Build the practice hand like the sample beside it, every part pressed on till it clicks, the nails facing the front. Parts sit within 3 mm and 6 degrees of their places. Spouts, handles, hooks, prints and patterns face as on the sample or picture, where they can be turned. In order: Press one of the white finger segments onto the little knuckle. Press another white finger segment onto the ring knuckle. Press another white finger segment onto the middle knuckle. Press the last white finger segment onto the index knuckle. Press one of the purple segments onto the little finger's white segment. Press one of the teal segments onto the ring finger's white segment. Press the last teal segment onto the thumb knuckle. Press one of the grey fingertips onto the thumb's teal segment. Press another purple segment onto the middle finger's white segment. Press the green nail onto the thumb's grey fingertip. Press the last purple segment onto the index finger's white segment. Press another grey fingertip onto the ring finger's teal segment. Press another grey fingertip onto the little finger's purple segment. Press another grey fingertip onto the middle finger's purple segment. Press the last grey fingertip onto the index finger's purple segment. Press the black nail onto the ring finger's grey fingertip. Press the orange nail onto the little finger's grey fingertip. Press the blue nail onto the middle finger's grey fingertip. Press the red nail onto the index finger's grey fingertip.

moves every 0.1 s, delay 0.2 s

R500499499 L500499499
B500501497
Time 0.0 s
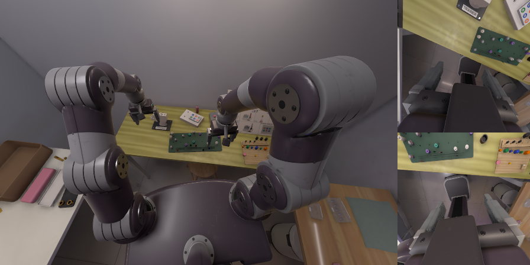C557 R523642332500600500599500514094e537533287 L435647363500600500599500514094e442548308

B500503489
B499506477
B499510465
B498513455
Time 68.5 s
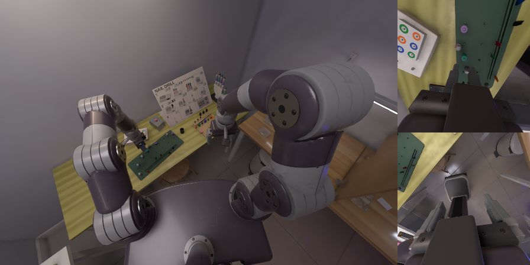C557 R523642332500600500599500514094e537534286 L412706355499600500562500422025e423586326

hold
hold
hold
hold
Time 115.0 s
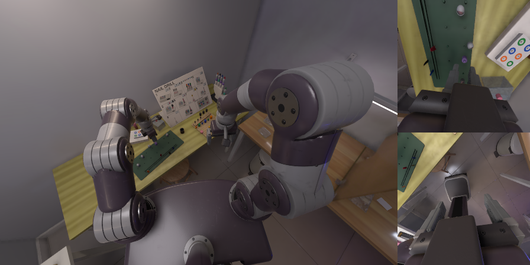C557 R523643332500600500599500514094e537534286 L426706370500600500438500578025e434593329

hold
L500500499
hold
hold
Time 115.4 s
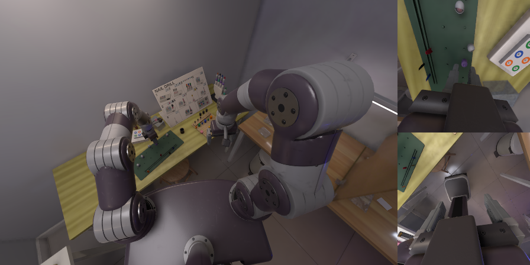C557 R523643332500600500599500514094e537534286 L426708370500600500438500578025e434595330

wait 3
L500499499
hold
hold
L500501499
L500504500
L499509500
L499514500
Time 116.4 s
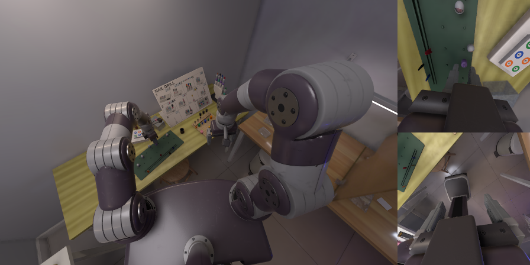C557 R523643332500600500599500514094e537534286 L426709370500600500438500578025e434596330

L500517499
L500517499
L500512499500500500500
L500506500
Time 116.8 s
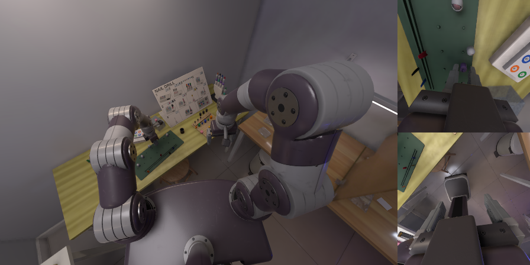C557 R523643332500600500599500514094e537534286 L425717370500600500438500578025e434602331

hold
L501499499500500500475
hold
L500499499
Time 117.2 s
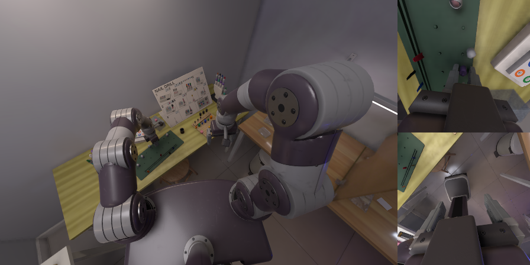C557 R523643332500600500599500514094e537534286 L425718370500600500438500578016e434604331

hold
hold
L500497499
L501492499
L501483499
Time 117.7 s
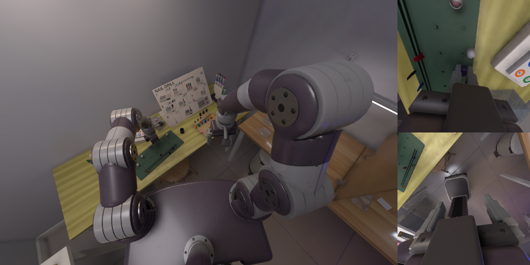C557 R523643332500600500599500514094e537534286 L425718370500600500438500578015e434604331

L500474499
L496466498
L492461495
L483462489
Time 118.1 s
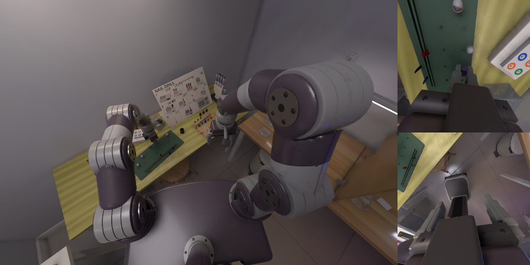C557 R523643332500600500599500514094e537534286 L425708370500600500438500578015e433594329

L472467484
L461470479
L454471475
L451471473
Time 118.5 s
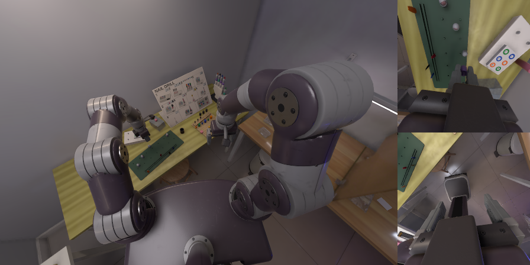C557 R523643332500600500599500514094e537534286 L413693364500600500438500578015e427581323

L450470472
L450470472
L449470472
L450471472
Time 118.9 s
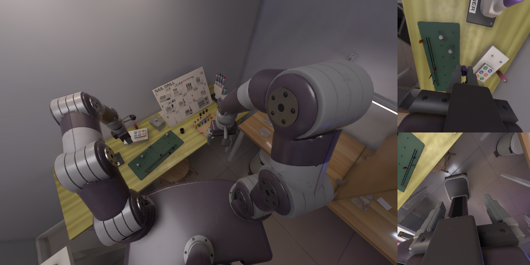C557 R523643332500600500599500514094e537534286 L392681353501600501438500578015e416571313

L449471472
L450471473
L452472473
L458476477
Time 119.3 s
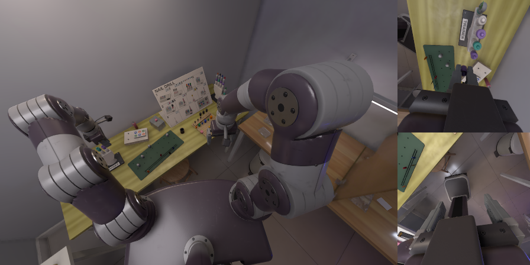C557 R523643332500600500599500514094e537534286 L371669341501600500438500578015e406565303

L464483480
L473494485
L482504489
L490514493
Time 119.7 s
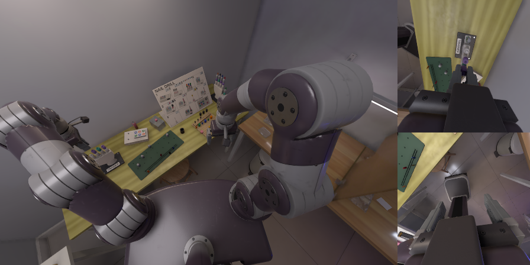C557 R523642333500600500599500514094e537534287 L355662333501600500438501578015e399565297

L496517497
L500513499
L501507499
hold
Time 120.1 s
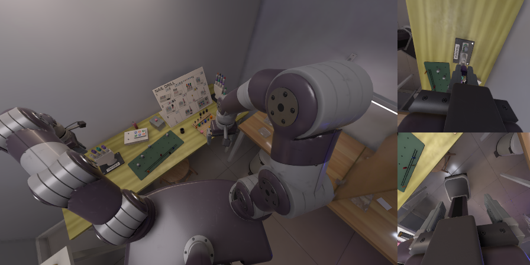C557 R523642332500600500599500514094e538534286 L352668332500600499438501578015e397570298

hold
hold
hold
hold
hold
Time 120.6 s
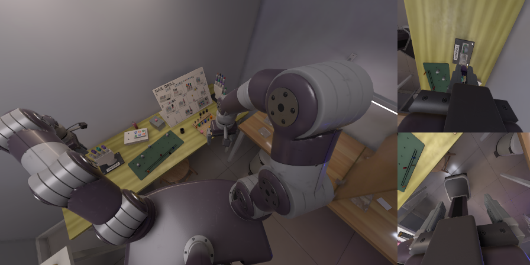C557 R523643332500600500599500514094e537534287 L352669332500600500438500578015e396570298

hold
L502498499
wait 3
L502501499
L502504499
L502509499
L501513499
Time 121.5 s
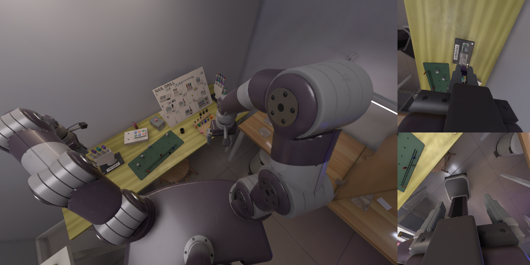C557 R523643332500600500599500514094e537534287 L353670332500600500438501578015e396571298

L501514499
L501513499
L501510499
L502509498
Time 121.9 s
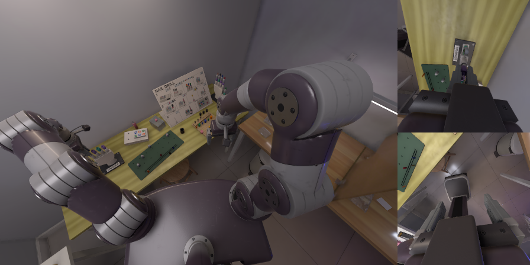C557 R523642332500600500599500514094e537534286 L353676331500600499438501578015e395575299

L502509498
L503513498500500500500
L503515498
L503516498
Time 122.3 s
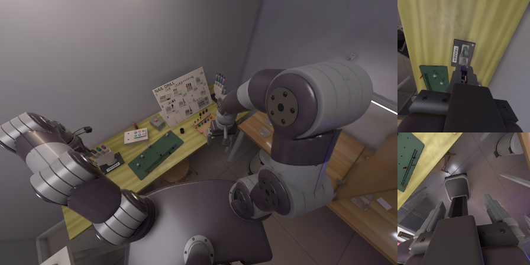C557 R523643333500600500599500514094e536534287 L351677332499600500438499578015e393576300

hold
hold
L502511498
L502506498
L502502498
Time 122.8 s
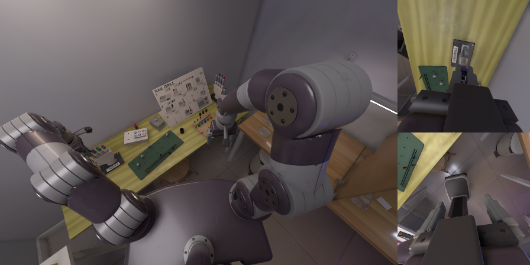C557 R522643333500600500599500514094e536534288 L351678332499600501438499578015e393576300

L502498498500500499510
hold
L502497499
hold
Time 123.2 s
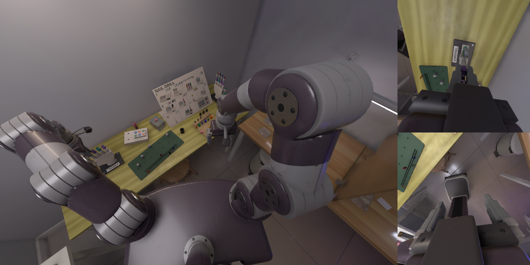C557 R523642332500600500599500514094e538534286 L353677331500600500438500578025e395575299

hold
L501498499
L501498499500500500503
L501496499
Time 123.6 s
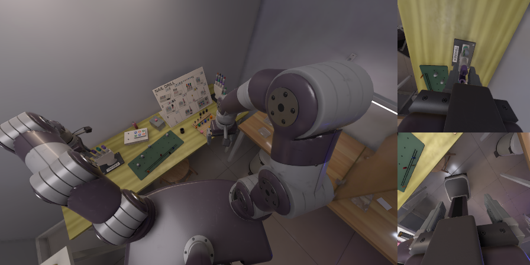C557 R523642332500600500599500514094e537534286 L353677331500600500438500578025e395575299

L501492499
L502484499
L502476499500501500500
L505474499500503500500
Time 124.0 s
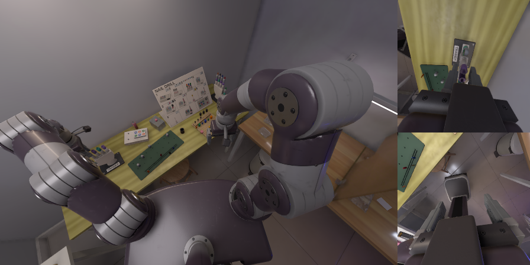C557 R523642332500600500599500514094e538534286 L353674331500600500438500578028e396572298

L511478499500506500500
L519490500500510500500
L528503500500516500500
L538516499500522500500
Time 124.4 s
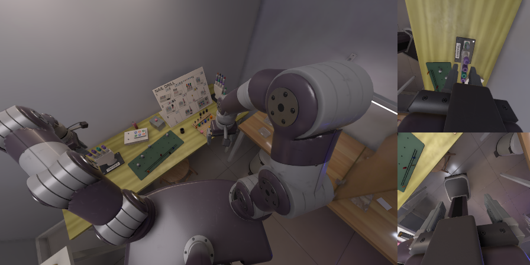C557 R523642333500600500599500514094e537534287 L357666332500600501445499584028e400566297

L545523499500527500500
L552528500500530500500
L555530500500532500500
L555531499500533500500
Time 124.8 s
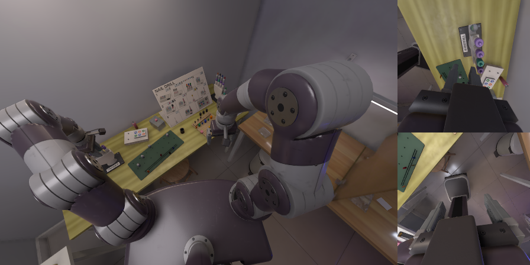C557 R523642332500600500599500514094e537534287 L375675332500600500481500598028e407564300

L553531499500532499500
Re500501500 L546531499500528499500e514513521
L538531499500522500500
L526533499500515500500
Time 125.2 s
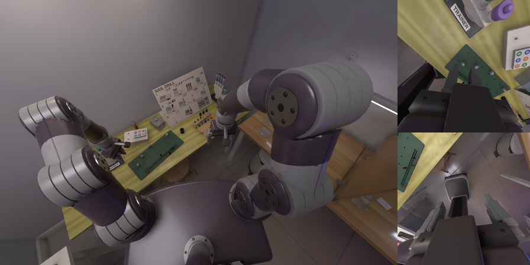C557 R523643332500600500599500514094e537534286 L397689332500600500527500596028e414569308

L514533499501508499500
L506529499501503499500
L502523499
L500515499
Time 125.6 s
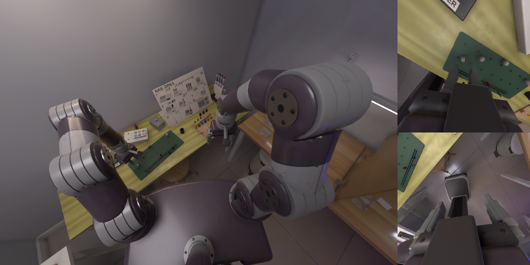C557 R523643332500600500599500514094e537534286 L404704332500600500542500591028e415580314

L500508499
L501503500
hold
hold
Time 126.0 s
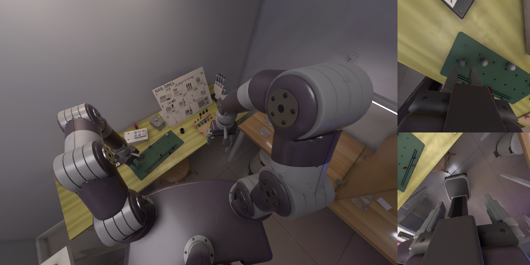C557 R523643332500600500599500514094e537534286 L405708332500600500541500591028e414584316

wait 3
L500499499
hold
hold
L500499500
hold
hold
L500501499
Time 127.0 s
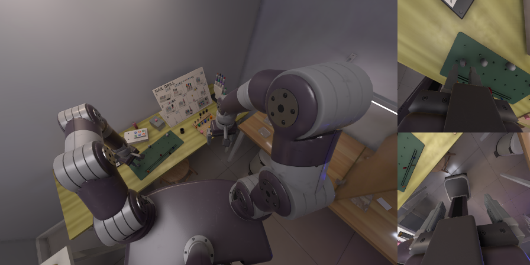C557 R523643332500600500599500514094e537534286 L404708332500600500541500591028e414584316

L500504499
L500510499500499500500
L500515499500498500500
L500517499
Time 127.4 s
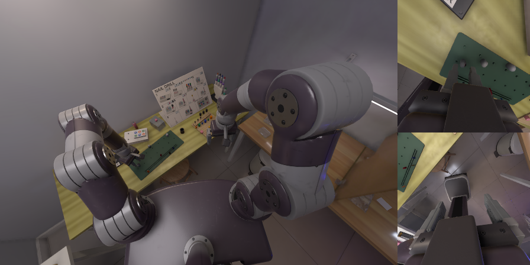C557 R523643332500600500599500514094e537534286 L404710332500600500541500591028e414586316

L500516499
L501511499
L501506499
hold
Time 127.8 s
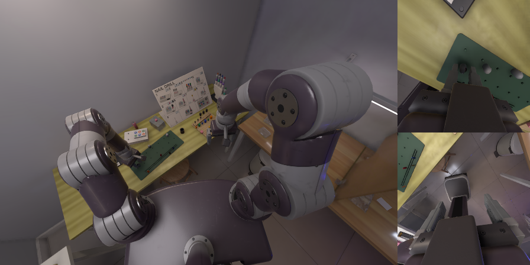C557 R523643332500600500599500514094e537534286 L404717332500600500540500592028e413593318

L500500499500500500472
hold
hold
hold
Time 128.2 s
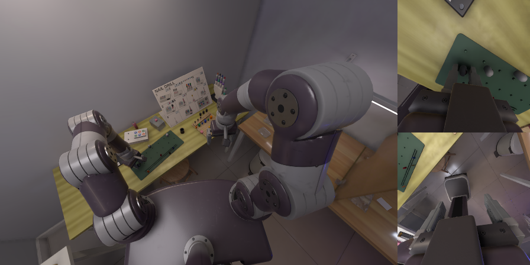C557 R523643332500600500599500514094e537534286 L404719332500600500540500592017e412594318

L501498499
L501496499
L501492499
L499482500500502500500
L496472500500506500500
